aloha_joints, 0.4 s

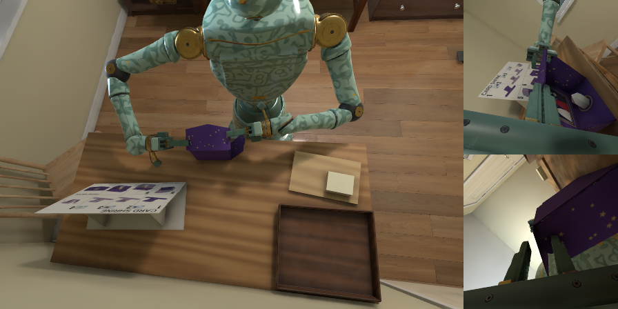R joints 54 81 -67 98 -28 86 -24, 412 -287 137, 3 100 0, -41 1 -91, 32. L joints 51 26 -65 120 -118 26 -93, 389 -117 150, 10 -99 -5, -37 1 -93, 1. Torso joints 269. Base. Camera 758 -12 996, -32 -11 -94, 0 99 -12
[0.893, 0.458, -1.129, 2.101, -2.052, 0.459, -1.615, 0.01, 0.940, 1.415, -1.174, 1.705, -0.490, 1.505, -0.426, 0.29, 0.269, 0.000, 0.000, 0.000]

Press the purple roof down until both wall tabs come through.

[0.900, 0.459, -1.133, 2.096, -2.054, 0.464, -1.619, 0.00, 0.939, 1.413, -1.174, 1.709, -0.487, 1.497, -0.423, 0.29, 0.269, 0.000, 0.000, 0.000]
